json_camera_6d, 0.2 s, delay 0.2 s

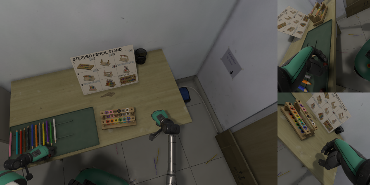R 109 172 1071, 9 37 92, -50 -78 37, 24, tips 15 27 124, 21 66 125, 4 66 126, -13 67 122, -28 69 110. L -548 388 1098, -1 44 90, -70 63 -32, 15, tips 16 -33 123, 23 -60 125, 6 -67 126, -10 -40 62, -22 -39 56. Base. Camera 1937, 1 -44 -90
{"right": {"position": [0.109, 0.172, 1.071], "rotation": [-0.862, 0.494, -0.114, -0.498, -0.785, 0.369], "gripper": 0.024, "thumb": [0.015, 0.027, 0.124], "index": [0.021, 0.066, 0.125], "middle": [0.004, 0.066, 0.126], "ring": [-0.013, 0.067, 0.122], "little": [-0.028, 0.069, 0.110]}, "left": {"position": [-0.548, 0.388, 1.098], "rotation": [0.711, 0.634, -0.303, -0.703, 0.634, -0.322], "gripper": 0.015, "thumb": [0.016, -0.033, 0.123], "index": [0.023, -0.060, 0.125], "middle": [0.006, -0.067, 0.126], "ring": [-0.010, -0.040, 0.062], "little": [-0.022, -0.039, 0.056]}, "base": [0.000, 0.000, 0.000]}

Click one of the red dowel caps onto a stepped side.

{"right": {"position": [0.108, 0.172, 1.071], "rotation": [-0.862, 0.494, -0.114, -0.498, -0.784, 0.370], "gripper": 0.024, "thumb": [0.016, 0.027, 0.124], "index": [0.021, 0.066, 0.125], "middle": [0.004, 0.066, 0.126], "ring": [-0.012, 0.066, 0.122], "little": [-0.028, 0.069, 0.110]}, "left": {"position": [-0.548, 0.387, 1.094], "rotation": [0.711, 0.632, -0.308, -0.703, 0.637, -0.318], "gripper": 0.031, "thumb": [0.015, -0.020, 0.124], "index": [0.024, -0.066, 0.125], "middle": [0.006, -0.067, 0.125], "ring": [-0.010, -0.040, 0.065], "little": [-0.021, -0.039, 0.060]}, "base": [0.000, 0.000, 0.000]}
